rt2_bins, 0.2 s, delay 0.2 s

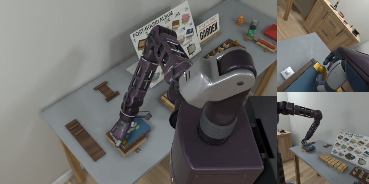R 269 -284 859, 0 0 -100, 57 82 0, 16, tips 14 20 90, 14 59 91, 6 37 62, -8 33 55, -18 33 50. Base. Camera 214 313 1895, -1 -64 -77, -100 2 0

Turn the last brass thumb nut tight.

0 128 128 128 127 129 179 203 128 128 128 128 128 128 128 128 128 128 128 128 128 128 128 128 128 128
